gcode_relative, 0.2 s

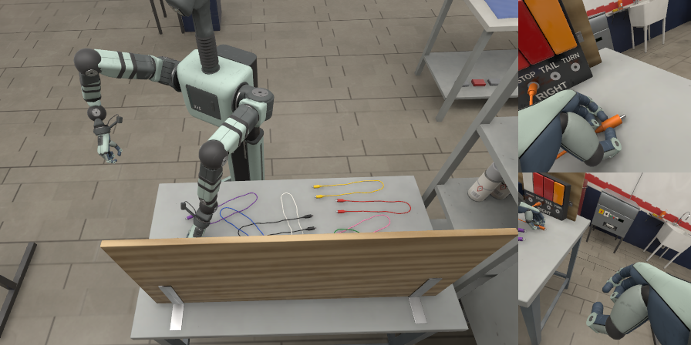R 403 -290 154, -11 41 -91, 97 26 0, 10, tips 14 24 91, 15 55 92, 5 37 63, -9 34 56. L 539 125 1, 24 -46 -86, -88 -47 0, 5, tips 15 -26 90, 15 -52 91, 5 -37 62, -9 -33 56. Base. Camera 866 684 1247, -50 -31 -81, -49 87 -3

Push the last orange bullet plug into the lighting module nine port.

T1 G91 G1 X0.0 Y0.0 Z0.0 A0.0 B0.0 C0.0 S10.0
T2 G91 G1 X0.2 Y-0.8 Z-3.9 A0.0 B0.0 C0.0 S5.9
